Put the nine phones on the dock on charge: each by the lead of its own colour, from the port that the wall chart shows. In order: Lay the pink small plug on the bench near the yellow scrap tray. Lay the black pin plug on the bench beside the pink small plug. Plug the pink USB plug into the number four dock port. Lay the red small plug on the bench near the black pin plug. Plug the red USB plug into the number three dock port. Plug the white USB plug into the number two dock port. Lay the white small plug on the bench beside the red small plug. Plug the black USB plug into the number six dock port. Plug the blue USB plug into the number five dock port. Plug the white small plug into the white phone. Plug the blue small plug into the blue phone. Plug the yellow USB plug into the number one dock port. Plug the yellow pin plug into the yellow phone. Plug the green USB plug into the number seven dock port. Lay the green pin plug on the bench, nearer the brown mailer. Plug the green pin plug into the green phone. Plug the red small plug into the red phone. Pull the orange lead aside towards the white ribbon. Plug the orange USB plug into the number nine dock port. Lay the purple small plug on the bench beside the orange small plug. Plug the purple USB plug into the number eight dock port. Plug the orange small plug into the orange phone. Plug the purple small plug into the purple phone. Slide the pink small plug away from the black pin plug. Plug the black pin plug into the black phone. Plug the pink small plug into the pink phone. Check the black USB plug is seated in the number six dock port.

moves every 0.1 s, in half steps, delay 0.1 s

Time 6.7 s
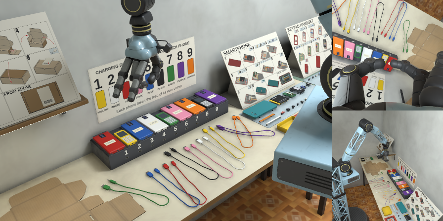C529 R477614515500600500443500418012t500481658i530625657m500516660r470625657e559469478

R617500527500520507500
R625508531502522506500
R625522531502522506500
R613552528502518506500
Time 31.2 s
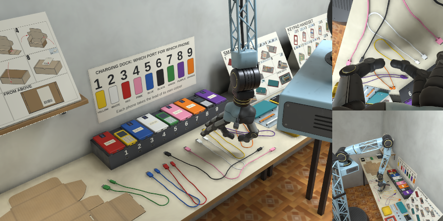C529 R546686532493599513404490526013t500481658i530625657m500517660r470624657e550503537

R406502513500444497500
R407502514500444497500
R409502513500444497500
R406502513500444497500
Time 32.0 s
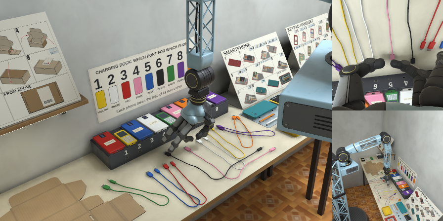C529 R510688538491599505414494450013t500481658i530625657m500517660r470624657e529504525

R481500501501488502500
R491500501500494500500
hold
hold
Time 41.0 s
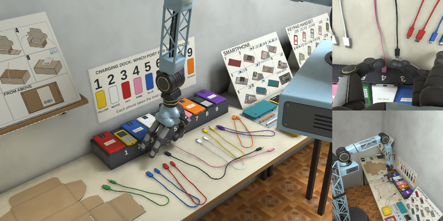C529 R489688536494600504422498438013t500481658i530624657m500517660r470624657e515506513

R498502404502522506500
R499502432502514503500
R501500463501508502500
R499500481
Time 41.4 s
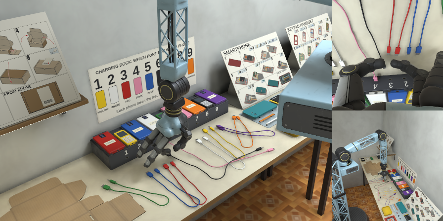C529 R488688518491599507414495449013t500481658i530624657m500517660r470624657e507505503

R498500494498502501500
hold
R500500500500500500500
hold
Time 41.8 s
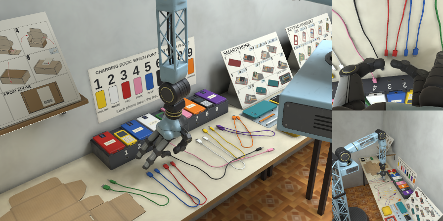C529 R488688516490599507413495451013t500481658i530624657m500517660r470624657e507505503

hold
hold
R509520489
R517540478
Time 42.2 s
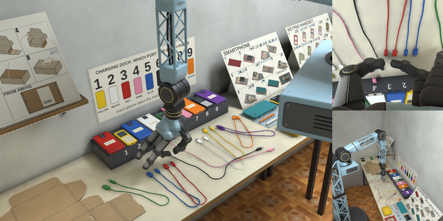C529 R488688516490599507413495451013t500481658i530624657m500517660r470624657e506506503

R515550480
R507546490
R504538495
R502526499
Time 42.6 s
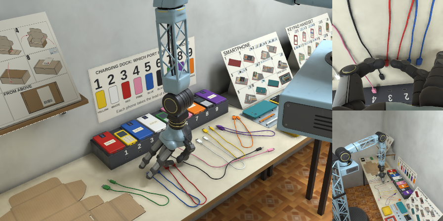C529 R491697513490599507413495451013t500481658i530624657m500517660r470624657e504513504

R500516500
R500508500500502500500
hold
hold
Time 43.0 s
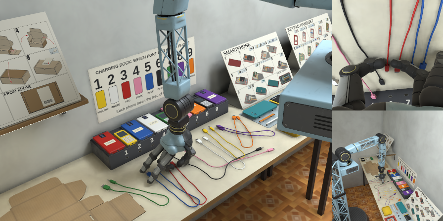C529 R491701513490599507413495451012t500482657i530624657m500517660r470624657e503517504

hold
Rt500503501m500496500
Rt500504501m500495500
Rt500504501m500495500
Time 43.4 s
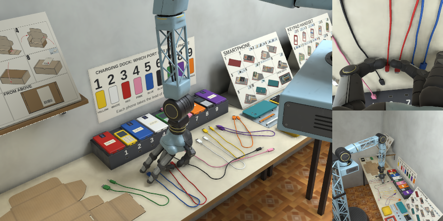C529 R491701513491599507413495451009t500483657i530624657m500515660r470624657e503517504

Rt500504501m500495500
Rm500495500
Rt500503501m500495500
Rt500503500
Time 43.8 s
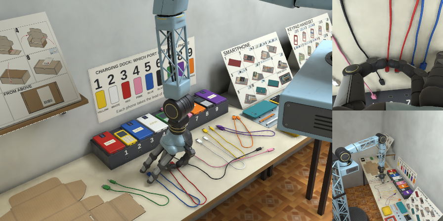C529 R491701513491599507413495452000t500487658i530624657m500509660r470624657e503517504

Rt500504500
Rt500504497i500498502m500492495r500498502
Rt500508494i500493506m500484490r500496504
Rt500512492m500478485r500493506
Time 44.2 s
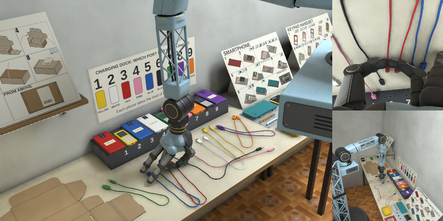C529 R491701512491599507413495452000t500489657i530622659m500508660r470623658e503517504

Ri500492506r500492506
R500496500i500492506r500492506
R500486500t500511493i500492506m500481487r500492506
R500472500t500509494i500492505m500484490r500492505
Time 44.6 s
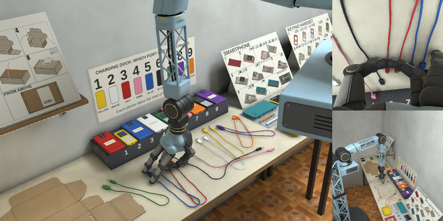C529 R491701512491599507413495452000t500488657i530614665m500507660r470615665e503517504

R500460500t500507496i500492505m500488493r500492505
R500462500t500504498i500493504m500492496r500492505
R500476500i500494503r500493504
R500488500t500505497r500494503
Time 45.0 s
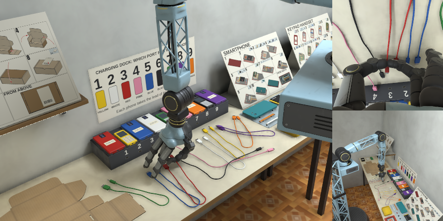C529 R491693513490599507413495451000t500488658i530605671m500507661r470605671e504510503

Ri500496502m500491495r500496502
R500498500t500506497i500497502m500490494r500497502
Rt500506496i500496502m500489493r500497502
Ri500496502r500496502
